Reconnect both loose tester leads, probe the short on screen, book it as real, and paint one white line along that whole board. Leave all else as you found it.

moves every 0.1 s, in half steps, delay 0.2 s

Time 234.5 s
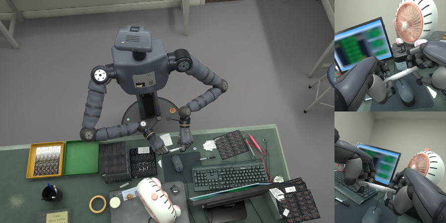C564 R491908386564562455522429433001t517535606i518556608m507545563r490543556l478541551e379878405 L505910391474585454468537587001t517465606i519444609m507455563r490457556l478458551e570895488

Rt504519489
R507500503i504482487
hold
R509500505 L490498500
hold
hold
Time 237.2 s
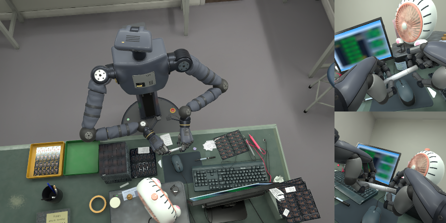C564 R491908386564562455522429433007t517531607i518560608m507545563r490543556l478541551e378878405 L505910392474585454468537587001t519466607i519444609m507455563r490457556l478458551e570895488

R515500504i500501500m500499507r500498506l501498505
R521500506m500500506l500500504e524504496
R525502510m500500502r500501503l500500503e529504495
R524502509m500500502r500500502
R519502505r500500502l501500502
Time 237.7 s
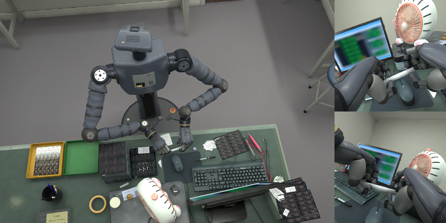C564 R494909387564562455522429433007t517531606i518562608m507544570r490541561l478539555e381879405 L505910392474585454468537587002t518466607i519444608m507455563r490457556l478458551e570895488

R513500503
Rr500499502 L500500500
hold
hold
Rt500505500i500494500m500500503r500500502l500500502
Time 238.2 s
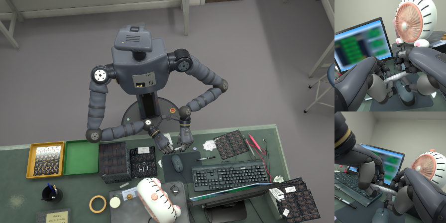C564 R498909389564563455522429433007t517531606i518562608m507544572r490541564l479539558e386881405 L505910392474585454468537587002t518466607i519444608m507455563r490457556l478458551e570895488

R499502502
Rt500501500
Rt501498499i501494499
Rt501500498i501497498
Rt501504498i501496497m500500497r500500498l500500498
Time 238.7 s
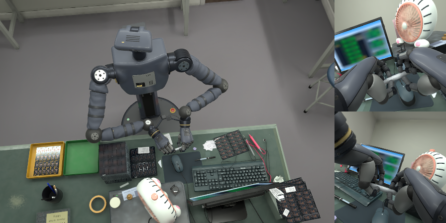C564 R498909389564562455522429433002t517533607i518557609m507543574r490540566l479539560e386881405 L506910392474585454468537587002t519466607i519444609m507455563r490457556l478458551e570895488

R500500500t500509496i501495496r500500497
Rm500500497l501500497
Ri501492496m500500497r500500497
Rt501507497m500500497r500500497l501501498
Rm500500497l501500498
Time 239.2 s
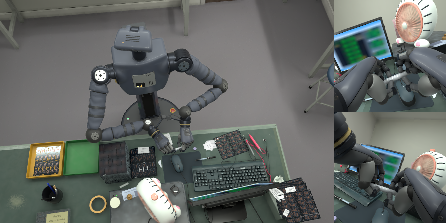C564 R498909389564563455522429433002t517534606i518557608m507544571r490540563l479540557e386881405 L506910391474585454468537587002t518466607i519444609m507455563r490457556l478458551e570895488

Rm500500497r500500497l500500498
hold
Rm500500497r500500497l500500498
hold
Rm500500497r500501498l500501498
hold
Lt501496499i500504498
